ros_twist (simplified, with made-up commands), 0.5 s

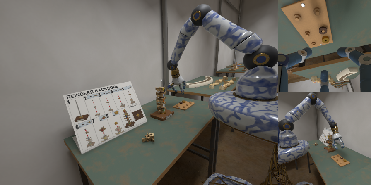R 525 -106 895, 6 -51 -86, 77 -52 37, 60, tips 0 -38 146, 33 19 147, -33 19 146. Base. Camera -63 756 1168, 78 -58 -26, -61 -79 -8

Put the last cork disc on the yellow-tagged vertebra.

twist: {linear: {x: -0.002, y: -0.036, z: -0.118}, angular: {x: 0.00, y: 0.00, z: -0.02}}
gripper: {position: 0.060}
thumb: {thumb_x: 0.000, thumb_y: 0.000, thumb_z: 0.000}
index: {index_x: 0.000, index_y: 0.000, index_z: 0.000}
middle: {middle_x: 0.000, middle_y: 0.000, middle_z: 0.000}
cmd_vel: {linear: {x: 0.000, y: 0.000}, angular: {z: 0.000}}
